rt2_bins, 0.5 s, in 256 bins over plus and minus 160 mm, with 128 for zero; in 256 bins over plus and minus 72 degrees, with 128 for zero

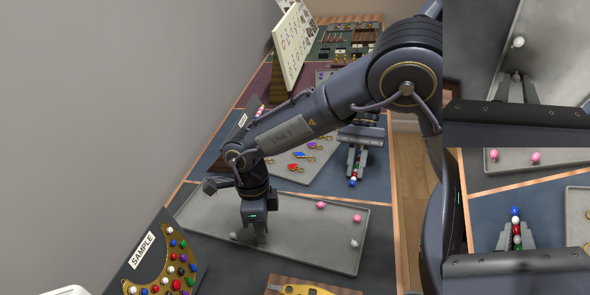R 350 -46 856, -2 57 -82, 100 4 0, 15. L 479 238 858, -6 -2 -100, 37 -93 0, 22. Base. Camera 205 719 1440, 49 -69 -53, -85 -50 -14

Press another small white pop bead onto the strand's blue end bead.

0 128 128 128 128 128 128 255 128 128 128 127 128 128 255 128 128 128
